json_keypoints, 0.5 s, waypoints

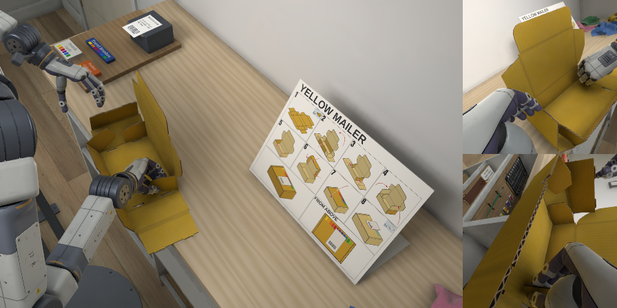R 354 -83 885, 57 -18 -80, 32 95 2, 0, tips 14 34 123, 21 47 125, 5 45 125, -11 44 121, -27 48 109. L 303 194 1001, -10 -41 -91, -83 54 -15, 86, tips 15 4 125, 21 -97 125, 4 -97 125, -13 -97 122, -28 -96 107. Base. Camera 72 -798 1907, 38 51 -77, 80 -60 0
{"right": {"points": [285.5, -61.6, 981.6, 350.7, -92.3, 885.2, 357.2, -73.4, 885.6], "thumb": [14.1, 34.5, 123.5], "index": [21.3, 46.8, 124.5], "middle": [4.5, 45.1, 124.5], "ring": [-11.4, 44.4, 120.8], "little": [-26.9, 47.7, 108.9]}, "left": {"points": [315.5, 242.7, 1109.5, 259.7, 222.2, 992.6, 347.1, 165.2, 1008.6], "thumb": [15.1, 3.7, 124.8], "index": [20.5, -96.6, 125.4], "middle": [3.9, -97.1, 125.1], "ring": [-12.8, -97.1, 122.1], "little": [-27.7, -96.1, 106.5]}, "base": [0.0, 0.0, 0.000]}

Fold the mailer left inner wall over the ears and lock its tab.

{"right": {"points": [285.6, -61.2, 979.3, 350.1, -92.1, 882.4, 356.6, -73.1, 882.8], "thumb": [18.2, 71.4, 104.8], "index": [17.3, 23.8, 111.5], "middle": [5.5, 32.3, 115.5], "ring": [-10.9, 42.0, 119.6], "little": [-27.1, 47.8, 108.9]}, "left": {"points": [290.0, 276.1, 1036.8, 258.2, 202.7, 933.2, 355.2, 185.1, 969.0], "thumb": [15.2, 3.5, 124.9], "index": [20.6, -96.8, 125.3], "middle": [3.9, -97.1, 125.0], "ring": [-12.7, -97.3, 122.1], "little": [-28.0, -97.8, 106.3]}, "base": [0.0, 0.1, 0.000]}
